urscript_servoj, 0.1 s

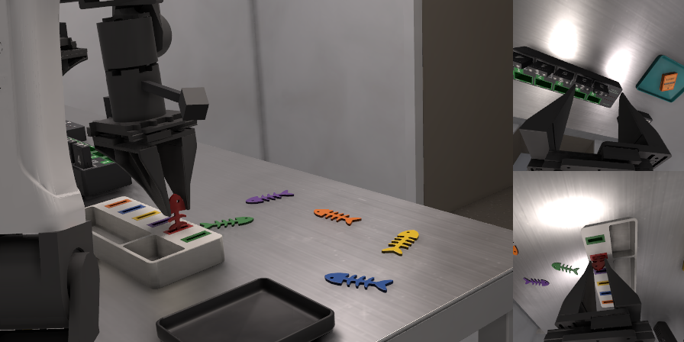R joints 38 14 103 64 92 -46, 316 -151 60, 0 -5 -100, -99 12 -1, 21. L joints 1 25 74 82 92 2, 397 297 122, -1 3 -100, -2 100 4, 75. Camera -116 -683 292, 70 66 -29, 67 -74 -8
servoj([0.6555, 0.2513, 1.7926, 1.1244, 1.6105, -0.7986]) # right
rq_move(182) # right
servoj([0.0221, 0.4378, 1.2877, 1.4258, 1.6056, 0.0384]) # left
rq_move(0) # left

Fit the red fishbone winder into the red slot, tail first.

servoj([0.6555, 0.2533, 1.7925, 1.1244, 1.6105, -0.7986]) # right
rq_move(119) # right
